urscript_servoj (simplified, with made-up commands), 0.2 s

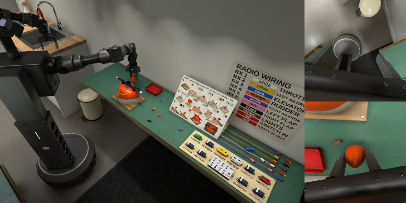R joints 26 103 -48 84 -70 15 110, 257 -744 82, -1 1 -100, 54 84 1, 44. L joints 143 -13 -133 90 -30 51 -159, 484 -41 289, 0 0 -100, 0 -100 0, 110. Torso joints 723. Base. Camera -1130 -758 1113, 72 -8 -69, -10 -99 0
right: servoj([0.4572, 1.8049, -0.8436, 1.4626, -1.2262, 0.2580, 1.9284])
right: rq_move(152)
left: servoj([2.5005, -0.2265, -2.3235, 1.5702, -0.5269, 0.8963, -2.7748])
left: rq_move(0)
set_torso([0.723])
set_base([0.000, 0.000, 0.0000])

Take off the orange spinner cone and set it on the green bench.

right: servoj([0.4142, 1.6834, -0.7992, 1.3525, -1.2232, 0.1830, 1.9216])
right: rq_move(158)
left: servoj([2.5018, -0.2241, -2.3225, 1.5740, -0.5267, 0.8952, -2.7741])
set_base([0.000, 0.000, 0.0001])
